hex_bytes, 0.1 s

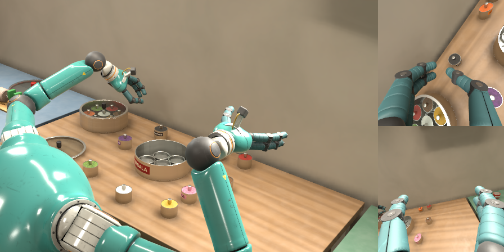R 190 534 1167, 56 7 83, 80 22 -56, 126, tips 0 -75 146, 12 74 147, -12 74 147. L -138 765 1874, 66 67 35, 0 46 -89, 18, tips 0 18 146, 12 -17 147, -12 -17 147. Base. Camera 935, 2 42 91, 100 -6 0

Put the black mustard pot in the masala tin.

800800800800800800000800800800800800800800800800800800800800800800DC080080080080080080080080080082A7C17F9
